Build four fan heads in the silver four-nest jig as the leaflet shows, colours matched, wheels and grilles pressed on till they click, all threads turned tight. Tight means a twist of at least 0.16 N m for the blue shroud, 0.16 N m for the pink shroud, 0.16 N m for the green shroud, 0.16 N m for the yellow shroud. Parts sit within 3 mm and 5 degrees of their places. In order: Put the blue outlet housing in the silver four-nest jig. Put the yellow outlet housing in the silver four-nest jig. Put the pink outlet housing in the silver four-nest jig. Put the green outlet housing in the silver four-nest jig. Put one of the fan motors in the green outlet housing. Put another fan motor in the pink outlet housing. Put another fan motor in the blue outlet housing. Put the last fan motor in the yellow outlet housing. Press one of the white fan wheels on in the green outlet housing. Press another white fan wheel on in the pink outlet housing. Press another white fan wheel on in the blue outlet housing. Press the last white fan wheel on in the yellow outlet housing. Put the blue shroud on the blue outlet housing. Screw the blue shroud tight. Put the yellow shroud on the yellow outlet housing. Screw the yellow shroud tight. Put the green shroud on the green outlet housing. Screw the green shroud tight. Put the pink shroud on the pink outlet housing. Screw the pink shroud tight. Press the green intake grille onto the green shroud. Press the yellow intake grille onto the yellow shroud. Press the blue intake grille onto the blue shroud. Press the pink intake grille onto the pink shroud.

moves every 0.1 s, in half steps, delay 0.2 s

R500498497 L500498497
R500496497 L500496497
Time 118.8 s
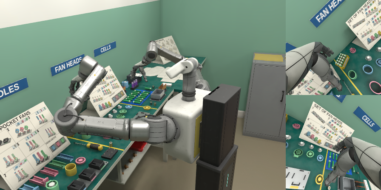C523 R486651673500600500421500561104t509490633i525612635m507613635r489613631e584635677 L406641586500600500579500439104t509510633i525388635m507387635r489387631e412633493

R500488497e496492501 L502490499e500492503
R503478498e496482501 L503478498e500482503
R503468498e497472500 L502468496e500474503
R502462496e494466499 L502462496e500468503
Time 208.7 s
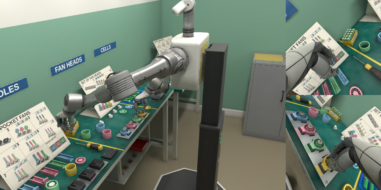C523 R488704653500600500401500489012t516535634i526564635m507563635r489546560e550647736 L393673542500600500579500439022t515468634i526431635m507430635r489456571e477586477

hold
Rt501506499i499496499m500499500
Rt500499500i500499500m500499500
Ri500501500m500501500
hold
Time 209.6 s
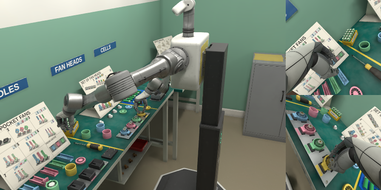C523 R488704653500600500401500489015t516534634i526566636m507564634r489546560e550647736 L393673542500600500579500439022t515468634i526431635m507430635r489456571e477586477

Rt499496500i500504499m500505500
Rt499495500i500504500m500502500
Rm500502500
R501498502t499495501
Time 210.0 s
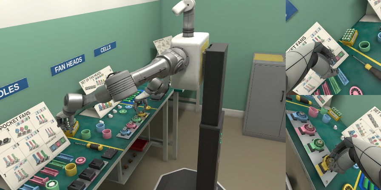C523 R488704653500600500401500489020t516532633i526568634m507568634r489546560e550647736 L393673542500600500579500439022t515468634i526431635m507430635r489456571e477586477

R501486502t499497501i500503501m500502501r500497511
R501464502t500503500i499500500m500499500r500497510
R482446509t501510498i499496499m500496499r500499504e468466514
R449440522500498500500t501512497i499495498m500495498r500500497
R417448536t500498501i501501501m500502501r500500502
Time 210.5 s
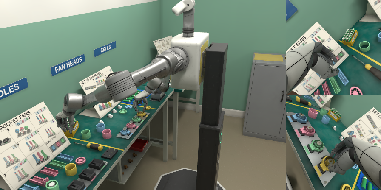C523 R488701653500600500401500489024t515530634i525570635m507570635r489543569e550646737 L393673542500600500579500439022t515468634i526431635m507430635r489456571e477586477

R397468544t499493502
R390484547500498500500r500500504e449446509
R387492549e450450503
R387500549e452462494
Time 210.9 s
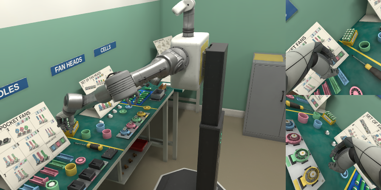C523 R471691659500600500401500488019t516534634i526569635m507569635r489543570e539635741 L393673542500600500579500439022t515468634i526431635m507430635r489456571e477586477

R391510546e455476487
R411522538
R442534527500498503500
R472530516
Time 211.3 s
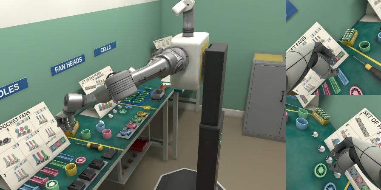C523 R446691670501600500401501487022t515531634i526570636m507570635r489543571e528626740 L393673542500600500579500439022t515468634i526431635m507430635r489456571e477586477

R493516508
hold
hold
hold
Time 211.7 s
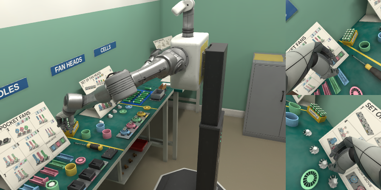C523 R437697674500600500401500487022t515531634i526570636m507570636r489543571e526627737 L393673542500600500579500439022t515468634i526431635m507430635r489456571e477586477

hold
hold
R502500503
hold
hold
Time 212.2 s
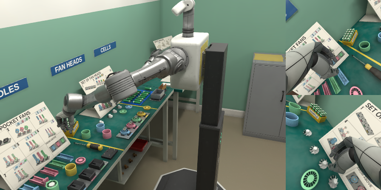C523 R437697674500600500401500487022t515531634i526570636m507570635r489543571e526627737 L393673542500600500579500439022t515468634i526431635m507430635r489456571e477586477

hold
R502512496t500501500i500499500m500499500
R504528492t500505499i499496499m500497499r500500499
R504536489t500501500i500498500m500498500r500500501
R504536492t500502500i500499500m500499500r500501500
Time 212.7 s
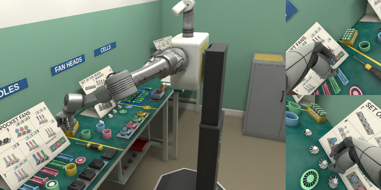C523 R437698673500600500401500487022t515531634i526569636m507570636r489543571e526628737 L393673542500600500579500439022t515468634i526431635m507430635r489456571e477586477

R502532496t500505499i500497499m500498499r500500499
R503526498t500499500i500499500m500499500r500500499
R503514500t500499500i500501500r500500501
R503504500r500500501
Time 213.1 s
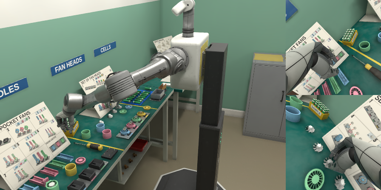C523 R437707671500600500401500487014t516536634i525565635m507567635r489544571e527635733 L393673542500600500579500439022t515468634i526431635m507430635r489456571e477586477

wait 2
Ri500499500m500498500
Rt500503500i500496500m500495500
hold
Rt500503501i500496500m500495500
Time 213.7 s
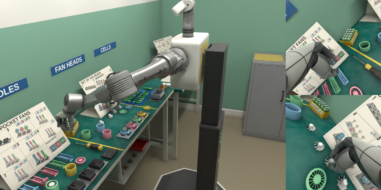C523 R437708671500600500401500487016t516534634i526567635m507566635r489544571e527635733 L393673542500600500579500439022t515468634i526431635m507430635r489456571e477586477

Rt500499500i500495500m500501500
Ri500497500
Rt501505498i499499499m500497498r500500499
Rt501509498i499499499m500495498r500500497
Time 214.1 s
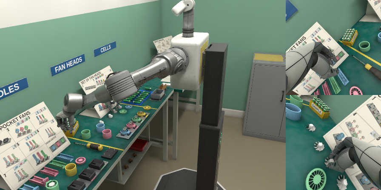C523 R437708671500600500401500487012t516535635i526562636m507564636r489544571e527635733 L393673542500600500579500439022t515468634i526431635m507430635r489456571e477586477

R504496502t501506499i500500499m500496499r500500497
R503478500i500498499r500500497e491482505
R504458499t500506499r500500497
R517436487500498500500r500500497
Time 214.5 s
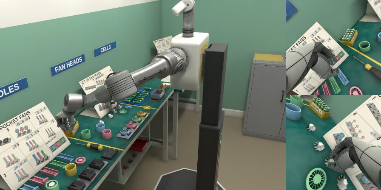C523 R438708671500600500401500487011t516536634i526563635m507563635r489544569e527635733 L393673542500600500579500439022t515468634i526431635m507430635r489456571e477586477

R535426470500494500500r500501497
R558436450500494500500t501507498i499497499m500496498e496478511
R574456435500494500500t501508498m500495498r500501498
R582474427500492497500t501509497i499496499r500501498
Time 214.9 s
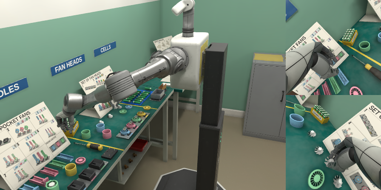C523 R441696668500600500401499485011t516536634i526563635m507563636r489544565e526629737 L393673542500600500579500439022t515468634i526431635m507430635r489456571e477586477

R585486424500492497500t501508497r500501497
R585492424500494500500t501508497e497532477
R585498424500494500500t501508498r500501498e495536471
R584502425499494498500e495542464
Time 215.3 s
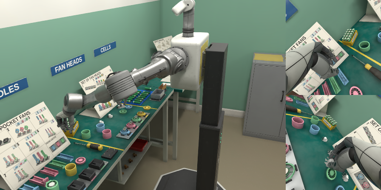C523 R458689653500600500402500480010t516537634i526563635m507563635r489546562e527632735 L393673542500600500579500439022t515468634i526431635m507430635r489456571e477586477

R577508433499494498500e498544461
R559514449
R540518467502496499500
R521512484
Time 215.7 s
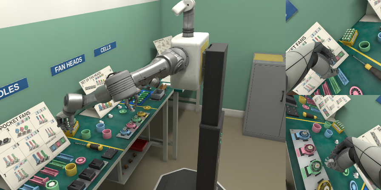C523 R475690637499600500403499476010t516536634i525562635m507563635r489546560e527641728 L393673542500600500579500439022t515468634i526431635m507430635r489456571e477586477

hold
R503500500499500498500
hold
R501500502
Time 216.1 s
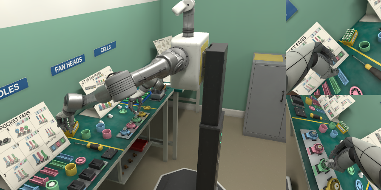C523 R480693632500600500403500474010t516536634i525563635m507563635r489546560e528645725 L393673542500600500579500439022t515468634i526431635m507430635r489456571e477586477

R497504502502500496500
R495508504504500492500
R497508502
R501508502
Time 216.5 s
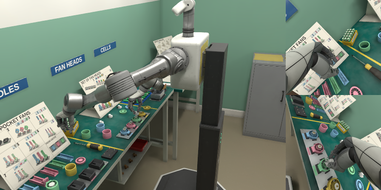C523 R480693633502600501403502474010t516536634i525563635m507563635r489546560e527645725 L393673542500600500579500439022t515468634i526431635m507430635r489456571e477586477

R504510502
R504512502
R503512500
R501510502t500509498i500497499
